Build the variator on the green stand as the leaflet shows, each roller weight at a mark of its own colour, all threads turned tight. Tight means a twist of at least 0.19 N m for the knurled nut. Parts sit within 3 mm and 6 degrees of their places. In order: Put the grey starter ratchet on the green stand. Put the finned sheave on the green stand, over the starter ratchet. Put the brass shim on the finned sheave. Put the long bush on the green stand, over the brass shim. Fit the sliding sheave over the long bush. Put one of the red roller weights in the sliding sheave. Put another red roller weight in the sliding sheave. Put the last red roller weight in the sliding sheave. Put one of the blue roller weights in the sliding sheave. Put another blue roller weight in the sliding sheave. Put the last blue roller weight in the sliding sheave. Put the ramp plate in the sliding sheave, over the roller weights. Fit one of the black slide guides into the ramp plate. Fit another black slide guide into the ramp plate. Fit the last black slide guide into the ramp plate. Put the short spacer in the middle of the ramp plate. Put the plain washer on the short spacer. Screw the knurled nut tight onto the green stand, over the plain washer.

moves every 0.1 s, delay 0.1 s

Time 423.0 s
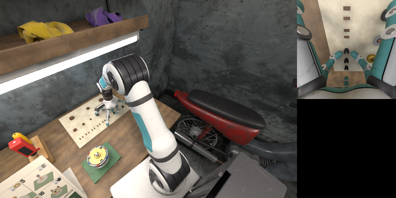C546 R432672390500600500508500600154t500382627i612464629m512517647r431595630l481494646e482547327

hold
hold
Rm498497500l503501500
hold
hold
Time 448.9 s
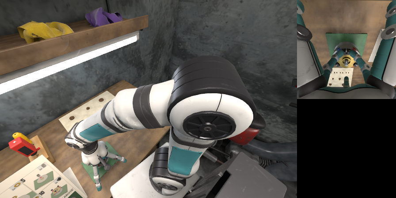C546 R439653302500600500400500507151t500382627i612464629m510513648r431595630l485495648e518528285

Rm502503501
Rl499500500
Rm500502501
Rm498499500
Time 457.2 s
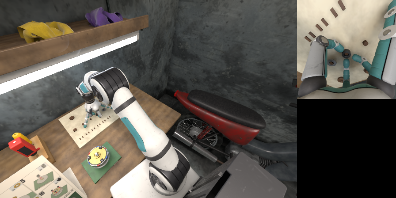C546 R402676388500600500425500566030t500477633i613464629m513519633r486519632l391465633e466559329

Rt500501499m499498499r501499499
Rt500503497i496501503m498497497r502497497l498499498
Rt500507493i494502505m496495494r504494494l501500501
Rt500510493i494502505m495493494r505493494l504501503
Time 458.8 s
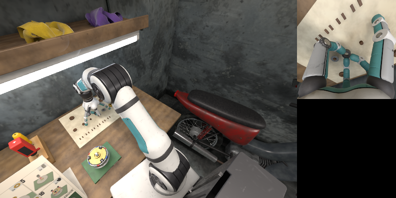C546 R404667382500600500425500566018t500483632i590471644m510514631r490514632l409471645e470554325

R519484448
R519483448499501500500
R518481449499502500500
R518481448
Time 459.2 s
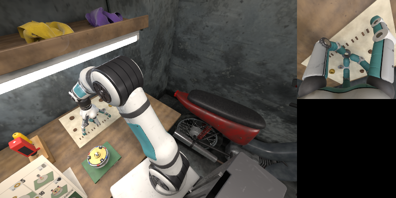C546 R411660359500600501426499568018t500483632i589471645m510514631r490514632l410471645e479541312

R519482448499502500500
R519484448
R520485448499502499500
R521485448
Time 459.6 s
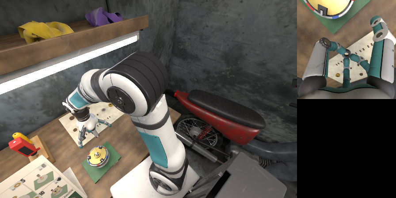C546 R419653336500600501428499570018t500483632i589471645m510514631r490514632l410471645e492533298

R522485449499501500500
R523486451499502500500
R520492460
R515499471
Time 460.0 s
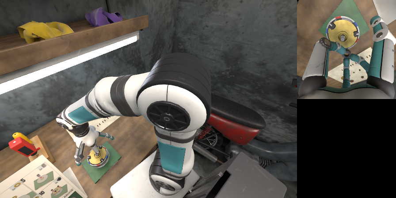C546 R428647315500600501430499572018t500483632i589471645m510514631r490514632l410471645e508529288

R508502486
R502501496
hold
hold
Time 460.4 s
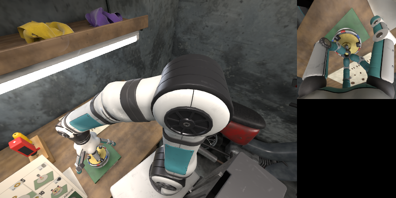C546 R431648309500600500430500572018t500483632i589471645m510514631r490514632l410471645e513528286

hold
hold
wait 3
R501503500
R501506500
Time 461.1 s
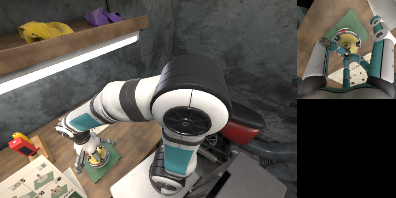C546 R431648309500600500430500572018t500483632i589471645m510514631r490514632l410471645e512528286

R501507500t500508494m496495496
R502508500
R502512500
R501514500
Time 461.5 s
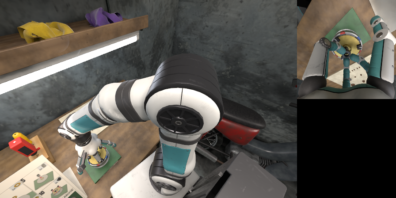C546 R431652309500600500430500572018t500483632i589471645m510514631r490514632l410471645e510529287

R501509500
hold
hold
hold
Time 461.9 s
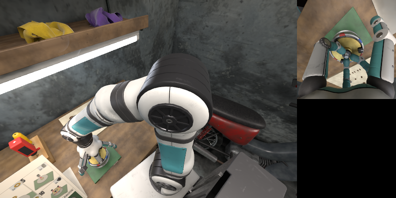C546 R431655309500600500430500572018t500483632i589471645m510514631r489514632l410471645e508529287

Rt500504497m498497498r503496497
Rt500499500m500499500r500499500
Rm500501500r500501500
Rt500499500m501501500r499501500
Rt500498500
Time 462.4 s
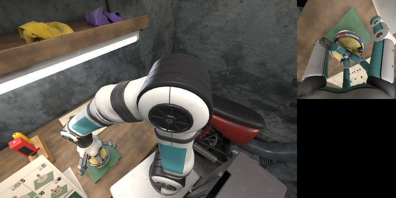C546 R431655309500600500430500572019t500483632i589471645m510514632r489515632l410471645e508529287

Rt500498500i502499499m501501500r499501500l498499499
Rt500494500i504499498m503504500r497504500l496499498
Rt500491501i514496493m505507501r494508500l487496492
Ri514495492r495506500l484495489
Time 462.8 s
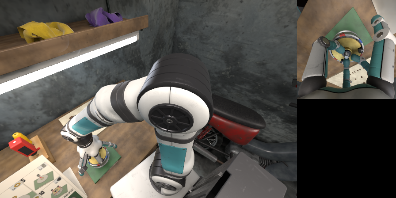C546 R431655309500600500430500572027t500478632i591470644m512517632r487518632l408470644e508529287

Ri516495489r497504500l484495489
Ri512496491l489496491
Ri509497493m501501500l493497494
R501494500i505498496l496498496
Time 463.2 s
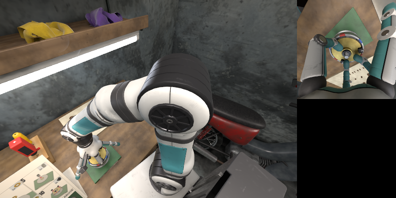C546 R431655309500600500430500572039t500472633i609464632m516522633r483523632l391465633e508529287

R501485500
R499483509i501500499l498500498
R495487524
R491495539500499500500
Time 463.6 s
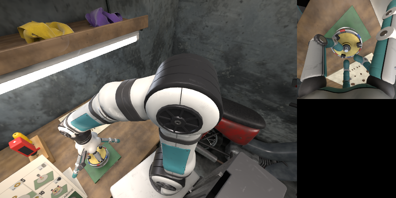C546 R430650312500600500430500572040t500472633i612463630m516523633r483523632l388464629e510529287

R488504551
R488509556500499500500i502499498
R488509557501498500500
R488509557501498500500
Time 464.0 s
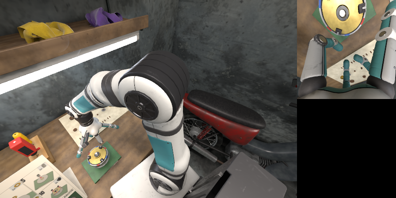C546 R425652334500600499429501570040t500472633i612464630m516523633r483523632l387464629e500530293

R489511556501498500500i501500499
R490514556
R490516556501498500500
R489516555
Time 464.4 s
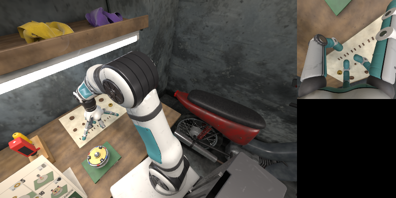C546 R420657359501600499427501569040t500472633i612464630m516523633r483523632l387464629e488536306

R489514555501499501500i502499498
R488511556501498501500
R487507556
R488506550502499500500i500500499
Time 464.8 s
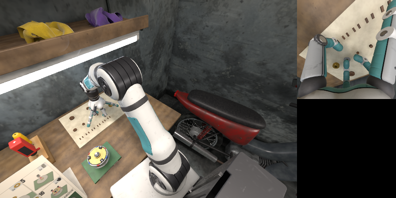C546 R414663384500600499425501567040t500472633i613463629m516523633r483523632l387464629e478546321

R491508538502499501500
R495508523501499501500
R499503509i501500499
Ri501500500
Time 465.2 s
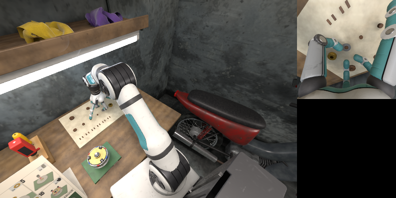C546 R411667398500600499424501566040t500472633i612464629m516523633r483523632l387464629e472556331

R501499499i500500501
Ri500500501
hold
hold
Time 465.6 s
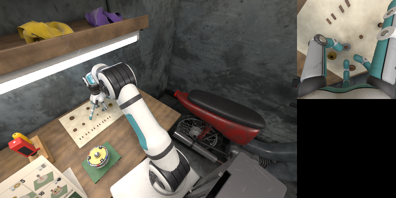C546 R411667398500600500424500566040t500472633i613463629m516523633r483523632l387464629e472556332

hold
Ri502499498
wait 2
R501509500i500500499
R502519500
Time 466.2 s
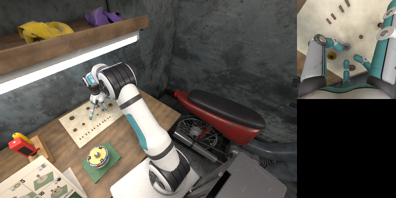C546 R411667398500600500424500566040t500472633i613463629m516523633r483523632l387464629e472556332

R502520499
R501514499
R501507499i500500501
hold
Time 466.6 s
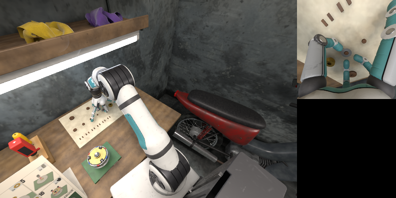C546 R411675398500600500424500566040t500472633i612463629m516523633r483523632l387464629e470559334

Ri500500501
hold
Rt500502500m499498500r501499500
Rt500505500m497496500r503496500
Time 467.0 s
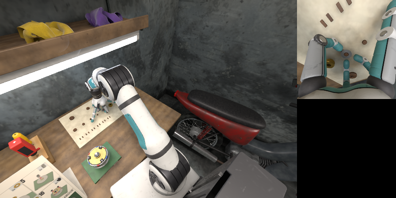C546 R411675398500600500424500566040t500472633i612464630m516523633r483523632l387464629e470560334

Rt500505500i501500499m497496500
Rt500505500m497496500r503496500
Rt500504500m497496500r503496500
Rt500504500m497496500r503496500
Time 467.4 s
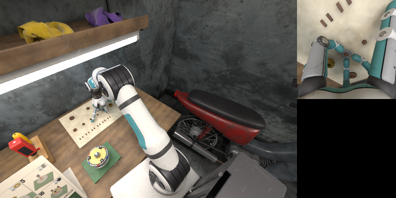C546 R411675398500600500424500566029t500478633i611464631m513519633r486519632l387464629e470560334

Rt500504500m497496500r503496500
Rt500500499m499499500r501500500
Rt500502498i501500499m499498498r501498498l501500501
Rt500503497i497501502m498497497r502497497l503501503
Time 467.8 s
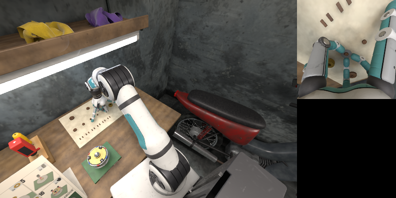C546 R411675398500600500424500566025t500480633i611464631m512516634r488517633l387464629e470560334

Ri495501504l505501504
Ri495501504l506502505
Ri497501502l506502505
Rl506502505
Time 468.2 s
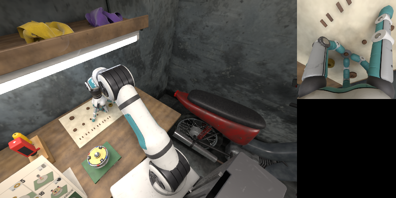C546 R411675398500600500424500566024t500480632i603466638m512516633r488517632l392465633e470560334

Rl506502504
R502499500i502499499l506502504
R502496500l506502504
R501492500
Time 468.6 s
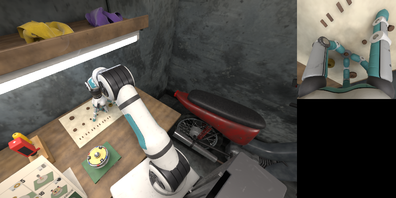C546 R411675398500600500424500566024t500480632i600467640m511516633r488517632l399467638e470560334

R501488498l504501503
R502485493l505501503
R506483478500498500500i499501500
R509480463500496500500
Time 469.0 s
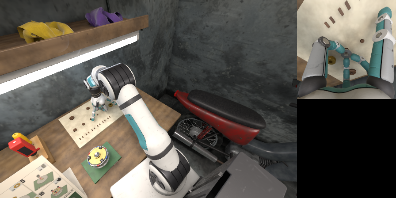C546 R411670395500600500424500565024t500480632i602467638m511516633r488517632l404469642e472557332

R511479452500495500500i498501501
R511479447500494500500i495502503l501501501
R511477447499494500500i494502504
R512474448499494500500
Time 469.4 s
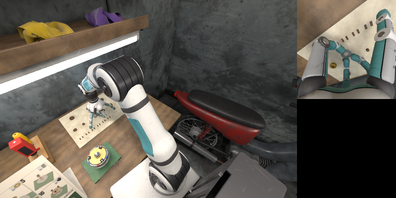C546 R415661374500600501419499559024t500480632i598468640m511516633r488517632l406469643e479544319

R512474449499494500500
R512474448499494499500
R513478447499494499500
R514482446499494500500
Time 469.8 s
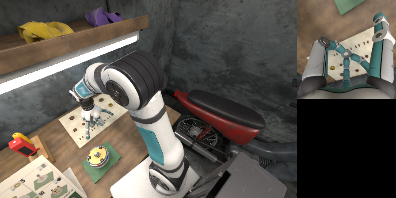C546 R420650351500600501414500551024t500480632i594470643m511516633r488517632l407470643e490534303

R515487445499494500500
R516492444499494500500
R516497443499494500500
R515500445499494499500
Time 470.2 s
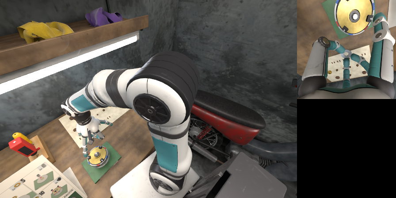C546 R426646327499600501410499543024t500480632i594470643m511516633r488517632l407470643e504529291

R512507456499495499500
R509511470499497500500
R505508485
hold
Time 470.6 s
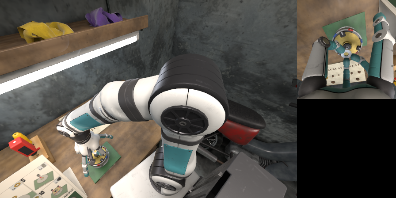C546 R431649309500600501407500537024t500480632i594470643m511516633r488517632l407470643e512529286

R500500500r501496498
hold
hold
hold
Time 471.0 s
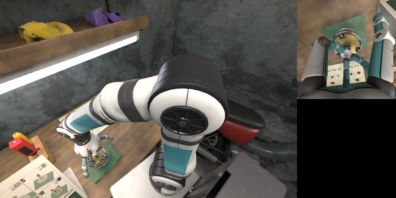C546 R431649309500600500407500537024t500480632i594470643m511516632r487516632l407470643e512529286

hold
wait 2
R501503500
R501506499
R501507499
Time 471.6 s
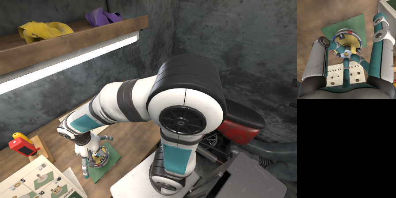C546 R431650309500600500407500537024t500480632i594470643m511516632r487516632l407470643e511529286

R501507500
R501508500
R501508500
R501504500
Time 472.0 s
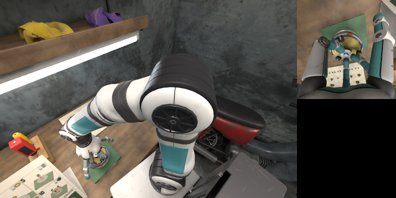C546 R431654309500600500407500537024t500480632i594470643m511516632r487516632l407470643e509529287

hold
Rm500498499
hold
Rr502497498
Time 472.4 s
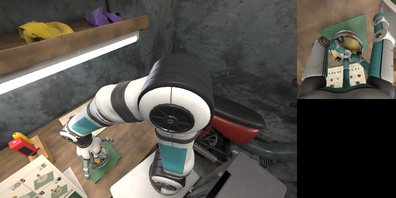C546 R431655309500600500407500537024t500480632i594470643m511516632r487516633l407470643e508529287

Rt500501500m499500500r501499500
Rt500499500m500501500r500501500
hold
Rt500498500m501501500r499501500
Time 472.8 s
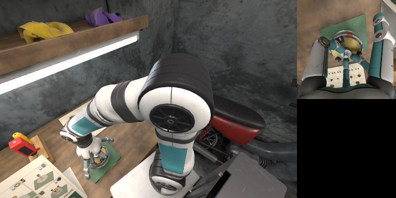C546 R431655309500600500407500537024t500480632i594470643m511516632r487516633l407470643e508529287

Rt500497500i504499497m502503500r498502500l495498497
Rt500494500i511496493m504506500r497505500l488496492
Ri513496491l487496491
Ri512496491l488496491
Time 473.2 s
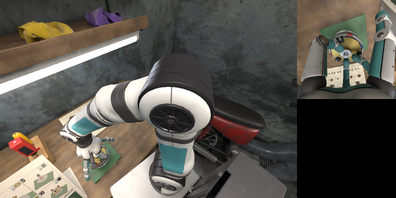C546 R431655309500600500407500537033t500475632i601467639m514519632r485519633l400468639e508529287

Rl491497493
R501498501i508497493l493498494
R501490503
R501481506
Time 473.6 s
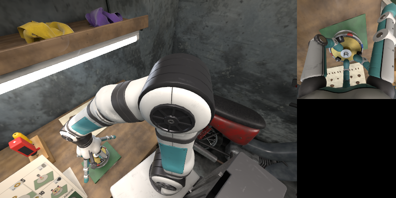C546 R431654309500600500407500537038t500473632i608465633m516522633r484522633l389464631e508529287

R499480513i503499497
R498484518l499499499
R499492513
Ri502499498
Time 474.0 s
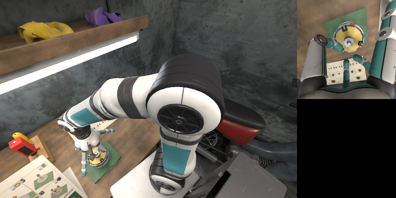C546 R430647315500600500407500537038t500473632i611464631m516522633r484522633l387464629e511529287

hold
hold
Rt500498502i500501500m502502502r499502502l501501501
Rt500486510i493503506m510513511r491513511l508503507
Rt500463517i483506513m523531517r477531517l517506513
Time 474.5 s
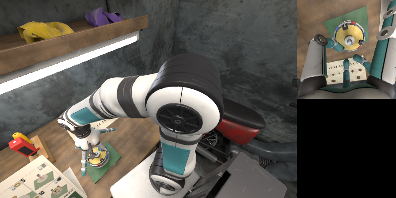C546 R430647315500600500407500537038t500472633i613463629m516522633r484522633l387463629e511529287

Rt500451513i477507515m532544512r468544512l524508516
Rt500452504i479506512m528539503r471539503l521507512
Rt500471498
Rt500486497i494502503
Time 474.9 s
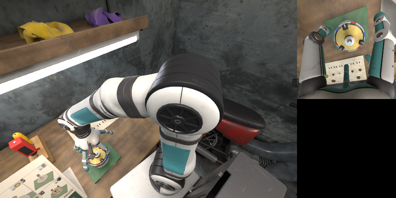C546 R430647315500600500407500537137t500424649i592470644m545563649r454562650l408470644e511529287

hold
Rm501501500
R500496507500499500500t500508500i496501500m498497500r502498500l504501501
R498490520t500511500i493502500m496494500r505495500l508502500
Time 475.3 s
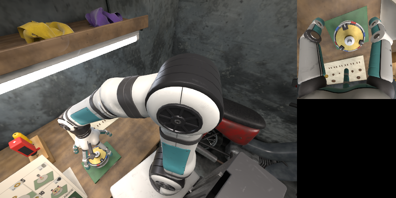C546 R430647315500600500407500537158t500410646i586472647m552573646r447572647l414472646e511529287

R496490535500498500500t500512500i490503500m494491500r506492500l510503500
R495497547500496500500t500509500i490503500m494491500r506491500l511503500
R494503553500495500500t500506500i490504500m494491500r506491500l510503500
R495506555501495500500t500504500i490503500m493491500r506491500l510504500
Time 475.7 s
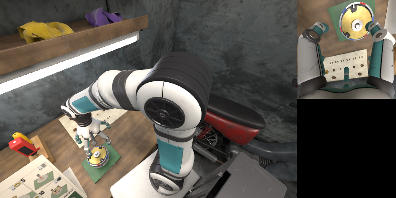C546 R428644329500600500406500534140t500424647i576475647m546564647r453564647l425475647e506529290

R496508555501495500500t500504500i490503500m493491500r507491500l511504500
R497510554501495500500t500505500i490503500m493491500r507491500l511504500
R498514553501495500500t500506500i490503500m493491500r507491500l511503500
R499518552501495500500t500507500i490504500m493491500r507491500l511503500
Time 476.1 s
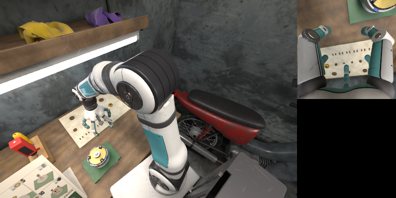C546 R426648353500600499404501526119t500429647i564479647m539553647r461554647l437480647e495532301

R500520551501495501500t500508500i490504500m493490500r507491500l511504500
R499520551501495501500t500508500i489504500m493490500r507491500l511504500
R498518551501496500500t500509500i489503500m493490500r507490500l511504500
R497516552501496500500t500509500i489503500m493490500r507490500l512504500
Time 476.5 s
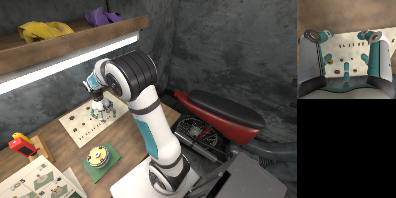C546 R425657379500600499402500518092t500440647i551484647m529541647r470542647l451484647e484542319

R496511553501495501500t500509500i489504500m493490500r507490500l512504500
R495506554501495501500t500510500i488504500m493490500r507490500l512504500
R495505548501496500500t500511500i488504500m497495500r507491500l510503500
R496508536501497500500t500511500i494502500m497495500r504495500l505502500
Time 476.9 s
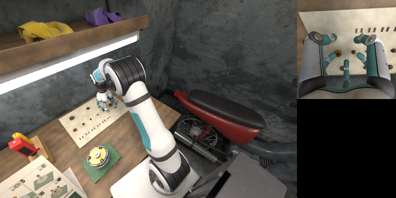C546 R423662399500600499401500512069t500450647i540487647m522531647r477532647l463488647e479551330

R498508521t500511500i494502500m498497500r503496500l504501500
R499503508t500511500
Rt500503499i493502498m496496498r503495498l506502498
Rt500509496i485505494m491488494r508488494l514504494
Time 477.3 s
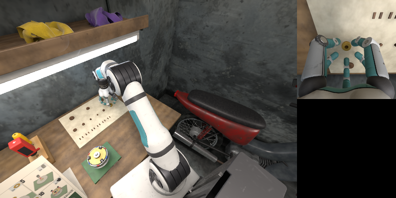C546 R421665410500600499400500509051t500463647i531490647m519526647r481526647l469490647e477558337

Rt500503500i500500499m499500500r499500500l499500500
Rt500505499i497501499m498497499r502498499l503501499
Rt500507498i493502497m496494497r504494497l507502497
Rt500499501i505498502m503504502r497504502l495498502
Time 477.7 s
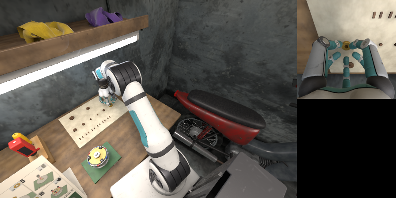C546 R421665410500600500400500509040t500469646i525492645m515522645r484521645l475492645e477558337

Rr496506502
hold
Rl496499501
Rm501501500
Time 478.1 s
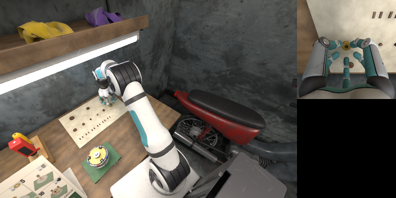C546 R421665410500600500400500509044t500469646i528491646m517524647r482524646l471490646e477558337

R502504500
R502514500
R502519500500499500500
R501518499
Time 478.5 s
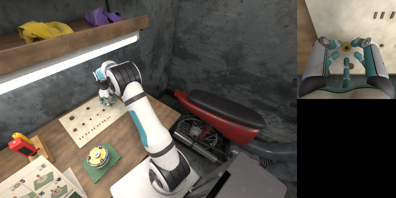C546 R421669410500600500400500509047t500468647i530490647m518525647r481526646l470490647e476560338

R501511499
hold
hold
R501499500
